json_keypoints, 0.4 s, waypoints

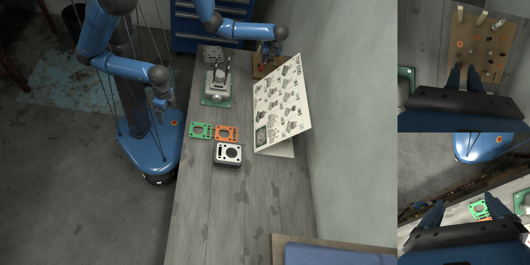R 217 -222 136, 10 0 -99, 0 100 0, 94. L 544 342 103, -6 24 -97, 97 26 0, 20. Base. Camera 515 -788 1046, -12 50 -86, 93 37 8
{"right": {"points": [205.1, -222.0, 255.9, 217.4, -278.9, 136.5, 217.5, -164.9, 136.5]}, "left": {"points": [551.5, 312.5, 219.2, 563.5, 346.8, 103.1, 524.4, 336.3, 103.0]}, "base": [0.0, 0.0, 0.000]}

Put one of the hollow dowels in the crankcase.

{"right": {"points": [204.9, -222.1, 255.7, 217.2, -279.0, 136.3, 217.3, -165.0, 136.4]}, "left": {"points": [525.1, 317.7, 214.4, 549.1, 343.7, 98.3, 512.2, 350.5, 98.2]}, "base": [0.1, 0.0, 0.000]}
